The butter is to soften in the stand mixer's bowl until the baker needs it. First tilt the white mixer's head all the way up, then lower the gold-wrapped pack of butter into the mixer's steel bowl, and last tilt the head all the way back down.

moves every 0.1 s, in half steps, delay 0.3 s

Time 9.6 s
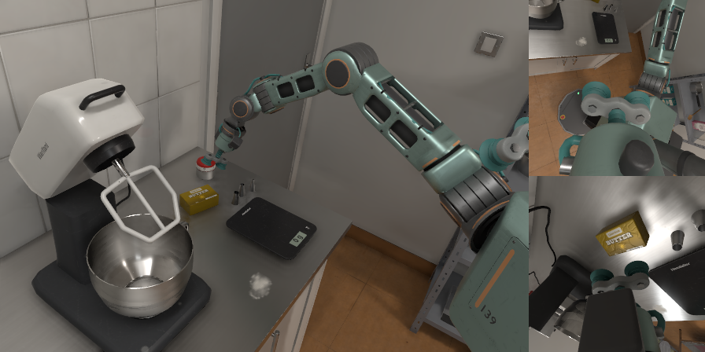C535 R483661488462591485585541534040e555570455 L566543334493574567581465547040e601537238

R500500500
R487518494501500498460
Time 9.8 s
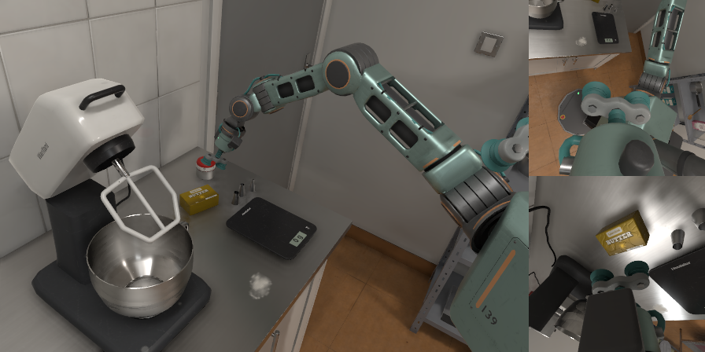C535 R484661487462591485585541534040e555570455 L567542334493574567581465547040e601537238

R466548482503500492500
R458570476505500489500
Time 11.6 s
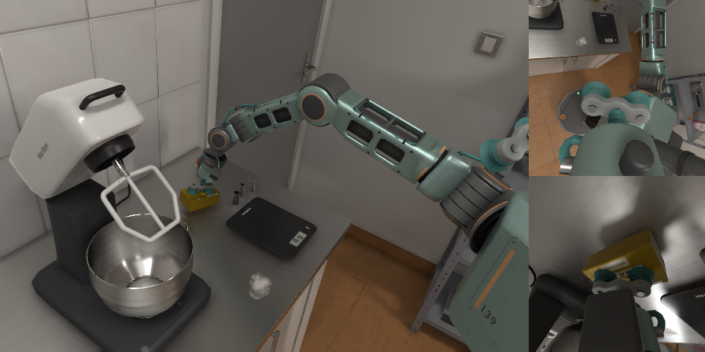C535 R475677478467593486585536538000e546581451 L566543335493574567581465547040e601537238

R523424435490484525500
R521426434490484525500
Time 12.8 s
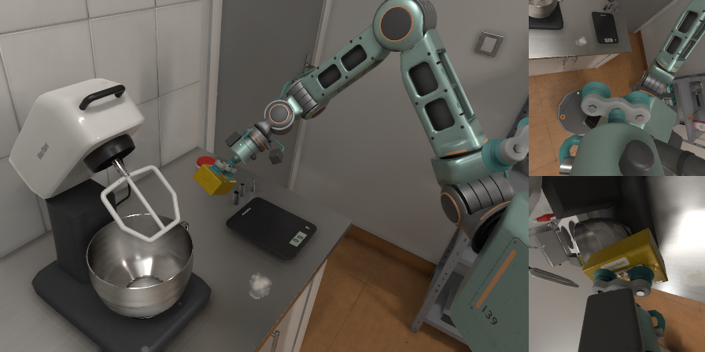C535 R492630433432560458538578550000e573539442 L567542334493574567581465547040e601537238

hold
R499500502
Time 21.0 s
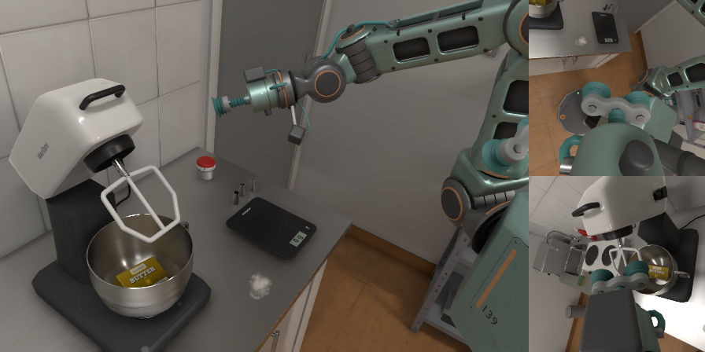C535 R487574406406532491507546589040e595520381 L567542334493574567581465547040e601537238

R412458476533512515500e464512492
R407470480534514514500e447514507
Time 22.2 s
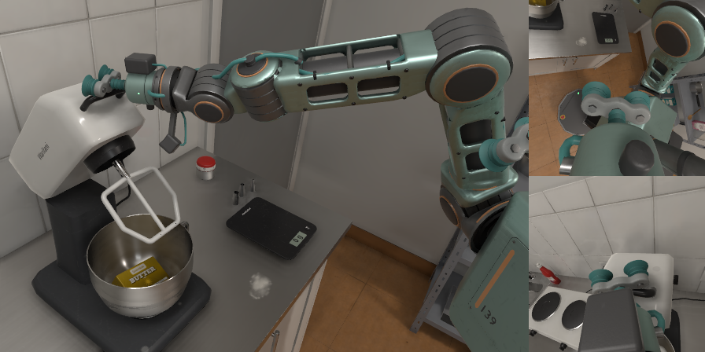C535 R446569395402511518518501598040e569533374 L567542334493574567581465547040e601537238

R550578466500494490500e512490511
R549580468500494493500e502496511
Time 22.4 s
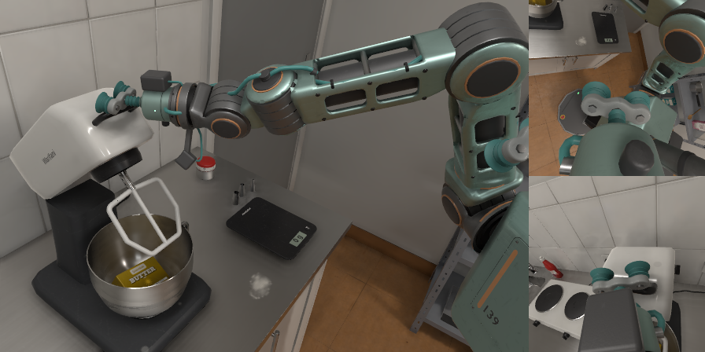C535 R453575390402512516516501599040e573531374 L567542334493574567581465547040e601537238

R550582469500494493500e496502499
R546580471500494493500e488504504
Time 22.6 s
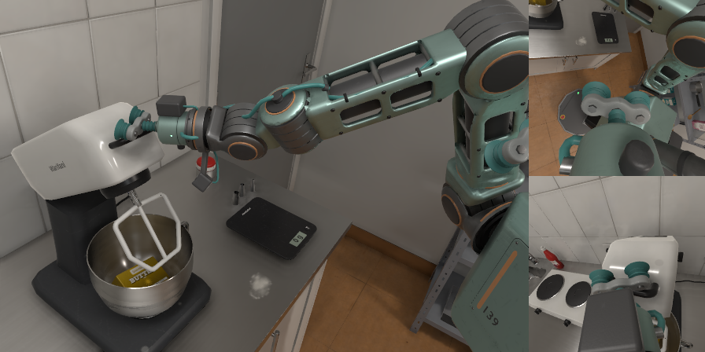C535 R459583386402516514514501599040e574530375 L567542334493574567581465547040e601537238

R541578475499494494500e481508506
R530568484499496494500
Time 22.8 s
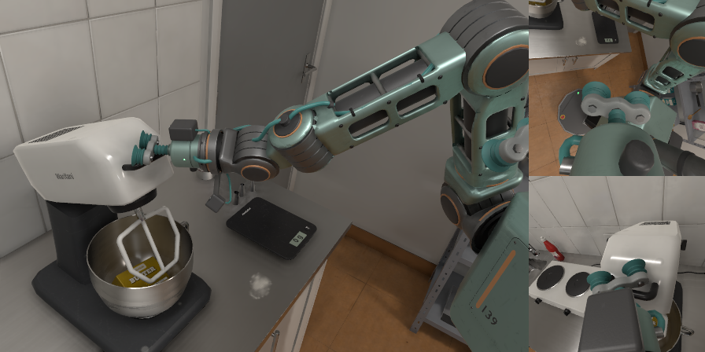C535 R464592383402517512512500599040e574530375 L567542334493574567581465547040e601537238

R521556490499496494500
R516548491
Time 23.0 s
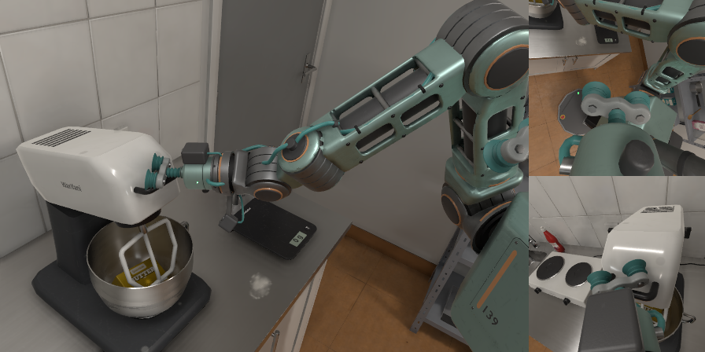C535 R469600380402519509510500600040e572531375 L567542334493574567581465547040e601537238

R513544492499498497500e475514505
R512546494501498496500e469512520
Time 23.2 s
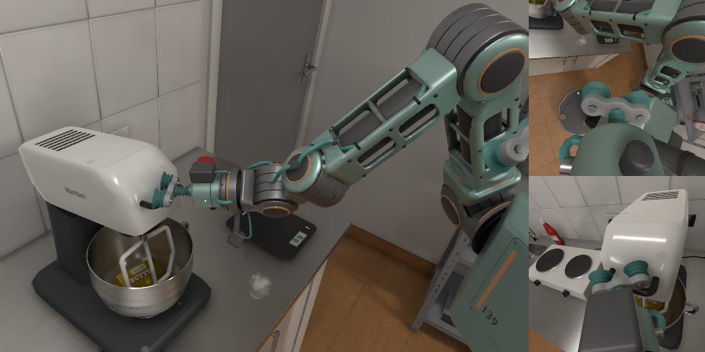C535 R471606378403521508508500600040e570533374 L567542334493574567581465547040e601537238

R508544496501498496500e472514512
R507542497499498497500
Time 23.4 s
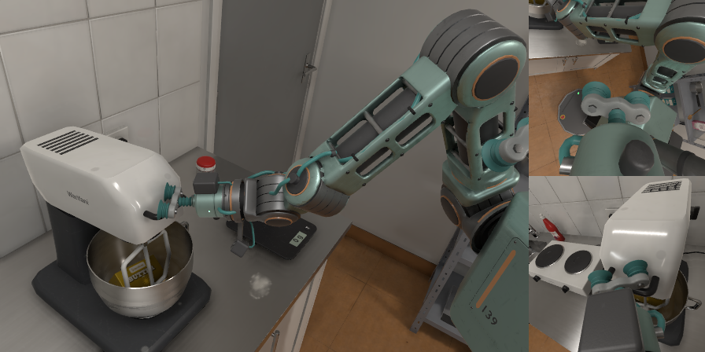C535 R473610377403522507507500600040e568534374 L567542334493574567581465547040e601537238

R507540497499498497500
R504540498
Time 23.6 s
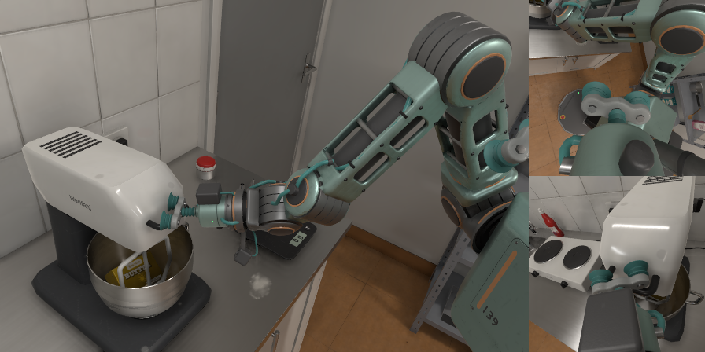C535 R474615377403523506507500600040e564536375 L567542334493574567581465547040e601537238

R503534499
R503528499
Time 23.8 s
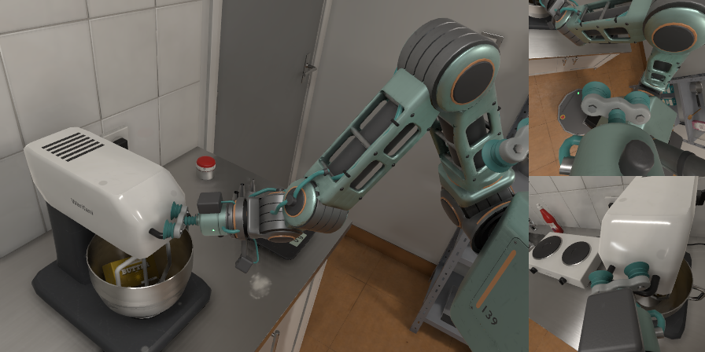C535 R475619376403524506506500600040e562538374 L567542334493574567581465547040e601537238

hold
R498530499
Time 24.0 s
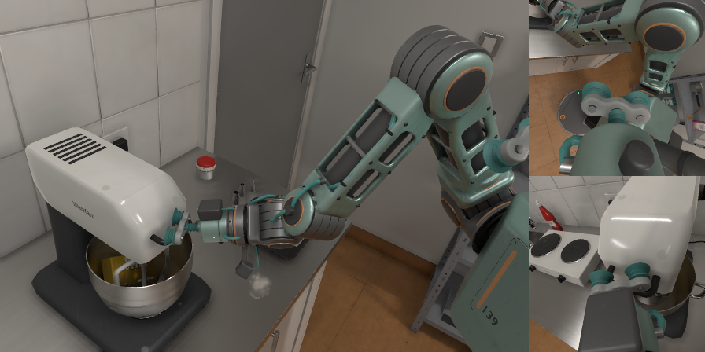C535 R475620376403522506506501600040e561540373 L567542334493574567581465547040e601537238

hold
R504522501502498494500
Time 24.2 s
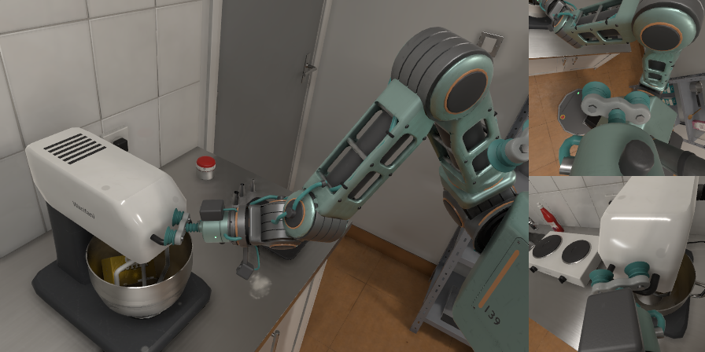C535 R475620376403522505506501600040e560540373 L568542334493574567582466547040e601537238

R520488502502496489500
R539452507503492485500
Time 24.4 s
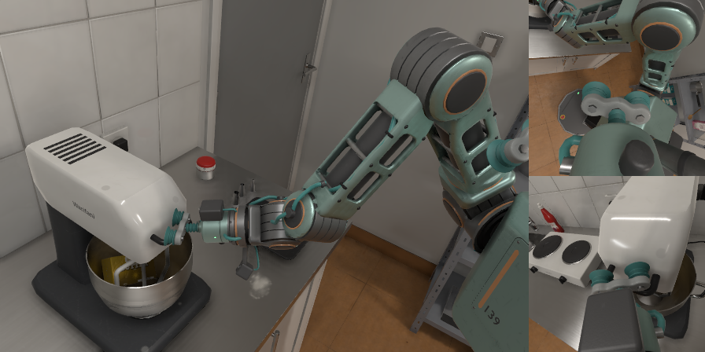C535 R475621376403522505506501600040e560540373 L568542334493574567581465547040e601537238

R565434515504484483500
R588446517503478478500
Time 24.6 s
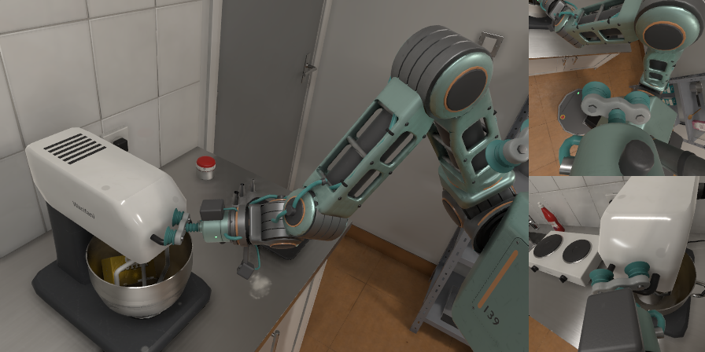C535 R477620376403526504505501600040e563537375 L567543334493574567581465547040e601537238

R581468512501480481500
R558484508500484486500
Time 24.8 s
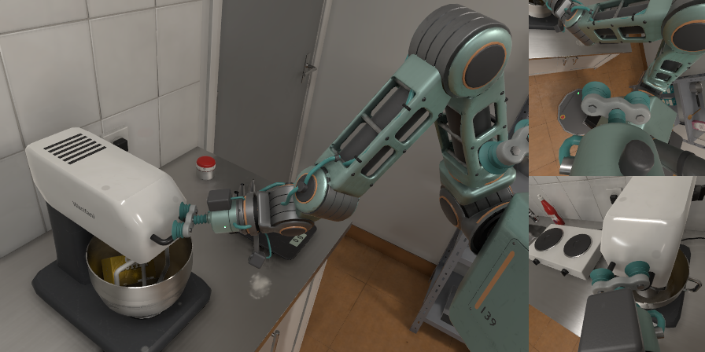C535 R483613377405532500500500600040e573528384 L566543334493574567581465547040e601537238

R541494504502488487500
R538500502502490487500e523496604
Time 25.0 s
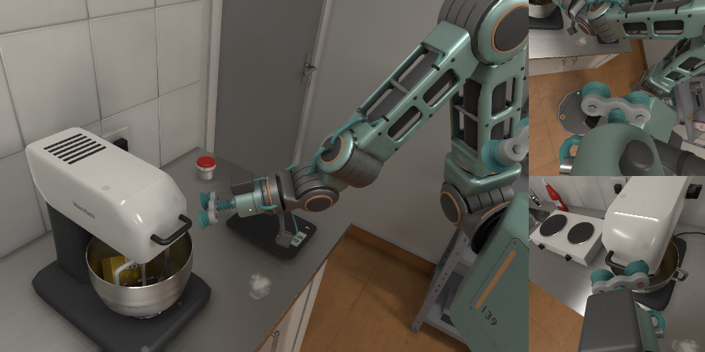C535 R493609379408538493492500600040e582523394 L568542334493574567582465547040e601537238

R535498505500490490500e502516645
R522496508e496518597
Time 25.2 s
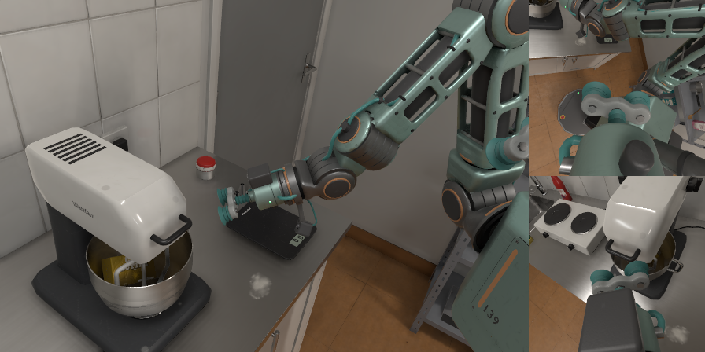C535 R498608380410543489487500599040e587521401 L567542334493574567581465547040e601537238

R507496507e498508530
hold
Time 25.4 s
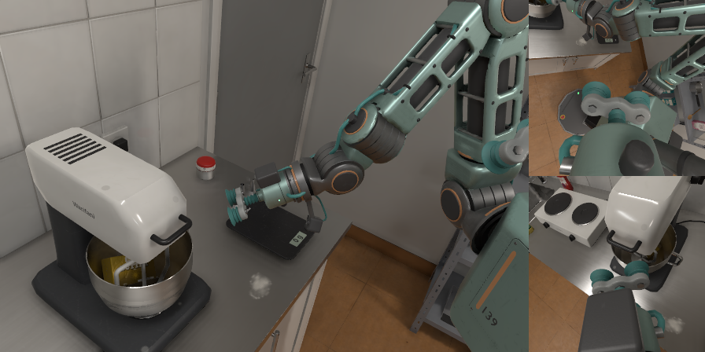C535 R501608379413546486484500599040e587522417 L566543333493573567581465546040e601537238

hold
hold
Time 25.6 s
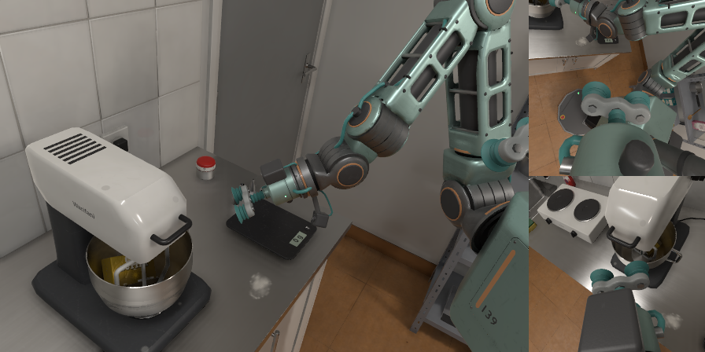C535 R503608381413547485483501599040e587523421 L567542335493574567581466547040e601537238

hold
R499502502
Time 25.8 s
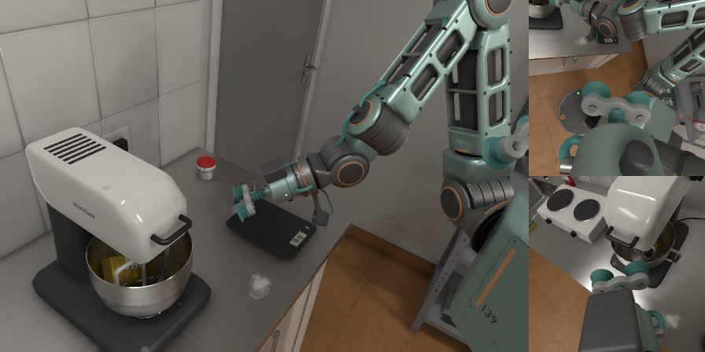C535 R502608380413547485483500599040e587523421 L567542334493574567581465547040e601537238

hold
R498502499
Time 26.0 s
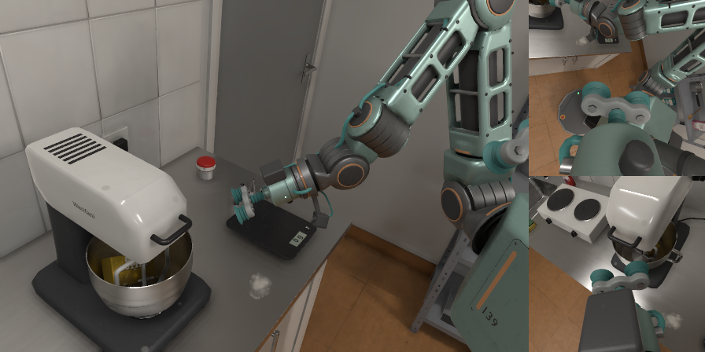C535 R502608380413547485483500599040e587523420 L567542333493574567581465547040e601537238

hold
hold
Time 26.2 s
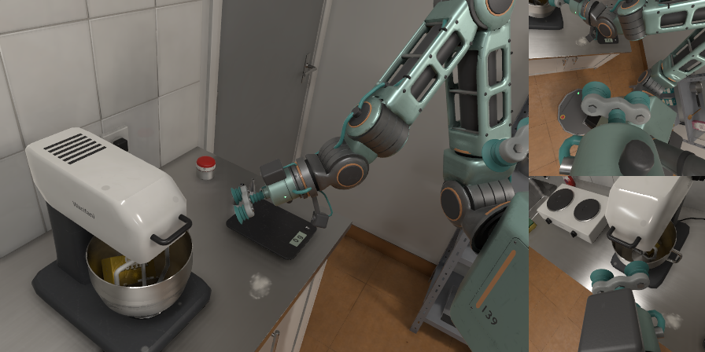C535 R502608380413547485483501599040e587523420 L567542334493574567581465547040e601537238

hold
hold
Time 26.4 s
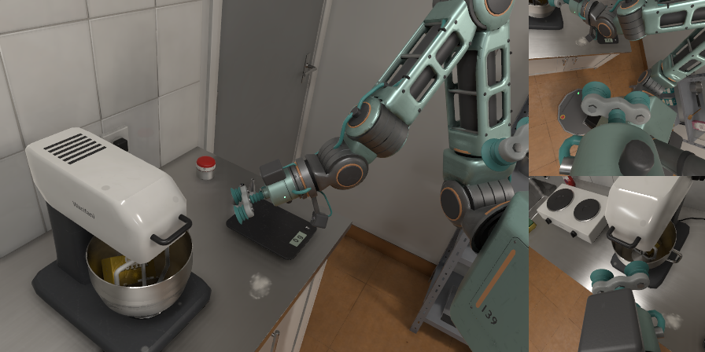C535 R502608380413547485483500599040e586523420 L567542334493574567581465547040e601537238

hold
hold
